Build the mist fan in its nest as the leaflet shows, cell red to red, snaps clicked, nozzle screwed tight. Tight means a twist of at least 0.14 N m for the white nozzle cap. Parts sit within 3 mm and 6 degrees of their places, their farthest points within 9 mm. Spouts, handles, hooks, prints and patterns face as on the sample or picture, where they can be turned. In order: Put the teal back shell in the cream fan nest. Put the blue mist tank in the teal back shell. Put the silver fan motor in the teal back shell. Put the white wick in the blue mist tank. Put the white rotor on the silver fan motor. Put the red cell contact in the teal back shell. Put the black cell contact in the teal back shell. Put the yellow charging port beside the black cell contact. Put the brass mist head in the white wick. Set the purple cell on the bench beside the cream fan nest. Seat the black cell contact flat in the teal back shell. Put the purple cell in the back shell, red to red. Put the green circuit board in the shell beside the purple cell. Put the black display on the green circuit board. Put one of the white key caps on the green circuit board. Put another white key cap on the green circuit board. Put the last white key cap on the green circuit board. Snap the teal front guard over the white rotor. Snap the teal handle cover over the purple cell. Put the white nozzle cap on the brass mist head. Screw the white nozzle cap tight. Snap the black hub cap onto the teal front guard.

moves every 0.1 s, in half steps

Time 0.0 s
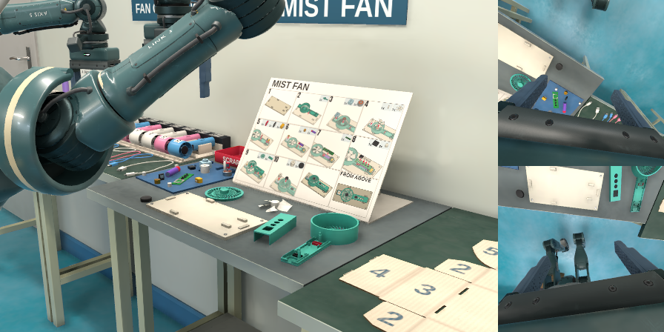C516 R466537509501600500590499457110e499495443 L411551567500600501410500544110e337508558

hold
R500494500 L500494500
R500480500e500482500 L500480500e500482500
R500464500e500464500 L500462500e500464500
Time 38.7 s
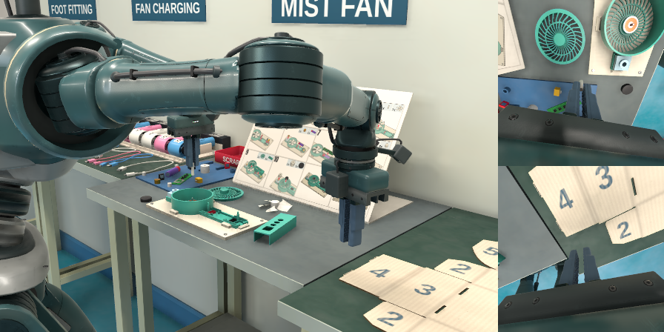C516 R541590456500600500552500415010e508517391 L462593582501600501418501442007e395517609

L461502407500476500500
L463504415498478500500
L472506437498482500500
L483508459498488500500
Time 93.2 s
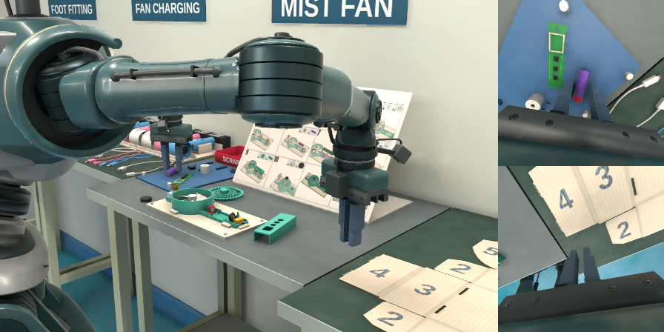C516 R541590456500600500552500415010e508517391 L445607622501600500407500536028e376524609

L500516500
hold
hold
L500500500500500500484
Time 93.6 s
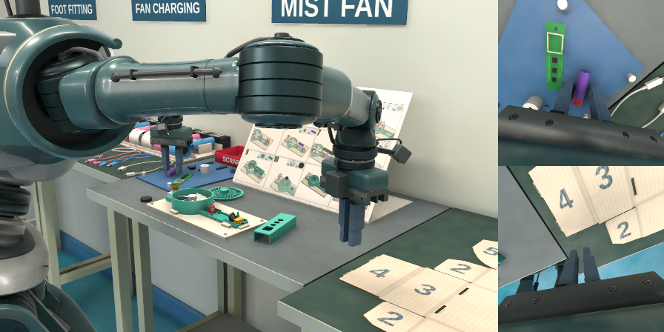C516 R541590456500600500552500415010e508517391 L445609622501600500407501536028e377524609

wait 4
L500500500500500500495
hold
hold
L500484498500496500500
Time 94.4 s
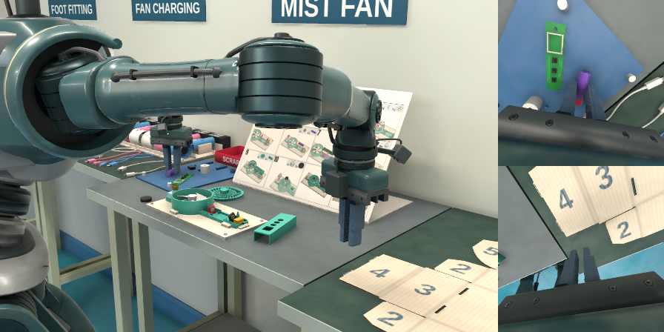C516 R541590456500600500552500415010e508517391 L445609622501600500407500536016e377524609

L502466494500492500500
L511446476500484500500
L520438453500476500500
L532444431500470502500
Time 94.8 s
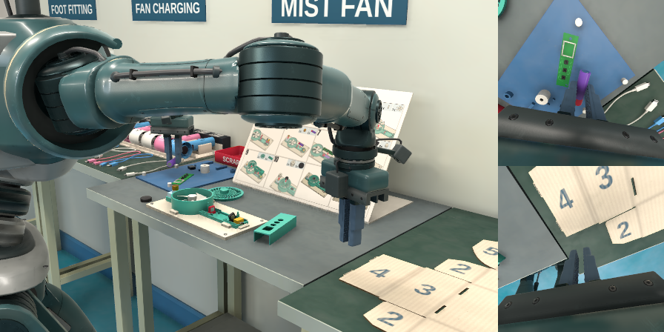C516 R541590456500600500552500415010e508517391 L447599617501600501403501524016e375522609

L537458417498468502500
L541472409498468500500e540482503
L541480407500468500500e554478500
L541488407500468500500
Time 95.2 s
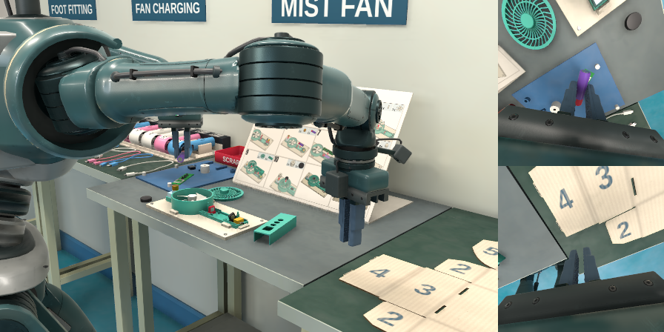C516 R541590456500600499552500415010e508518391 L456592598500600501400500501016e384518609

L543492403500468500500
L543496403498468500500
L543500405498468498500
L543500405500466498500
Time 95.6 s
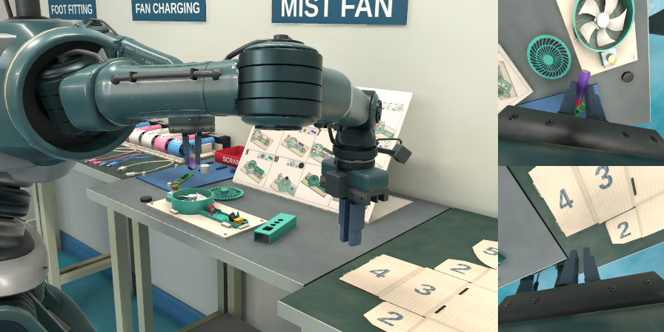C516 R541590456500600500552500415010e508518391 L464590579500600501402500480016e400515608

L543502405500466500500e591490475
L543504405500468500500e595490467
L543508407500468498500e589496463
L543512407498468498500e587504457
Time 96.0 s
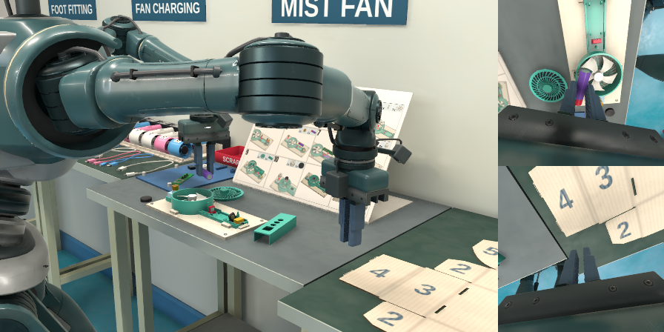C516 R541590456500600500552500415010e508517391 L475592556500600501411501454016e420514601

L541516409498468500500e584508451
L539526413500468500500
L534536425500472498500
L522536449500478498500
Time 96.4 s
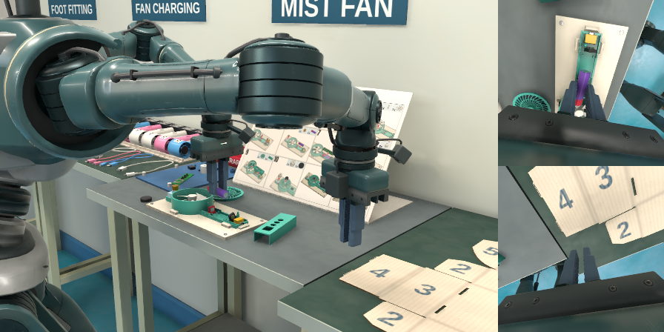C516 R541590456500600500552500415010e508517391 L483597537500600501424501435016e437517590

L511532476500486500500
L504520492500492500500
hold
hold
